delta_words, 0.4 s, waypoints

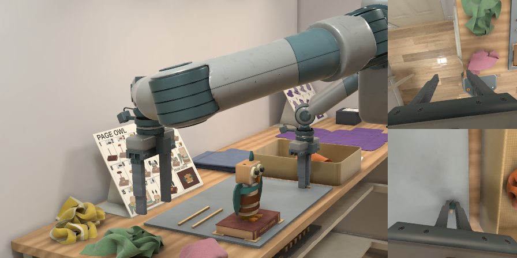R 382 657 2123, 0 100 0, 69 0 72, 19. L -104 451 1343, 1 100 0, 52 0 85, 88. Base. Camera 680, -1 20 98, 100 3 0

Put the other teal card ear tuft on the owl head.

R up 8 ccw 1 close 18 L right 0 tipaway 0 B500500500
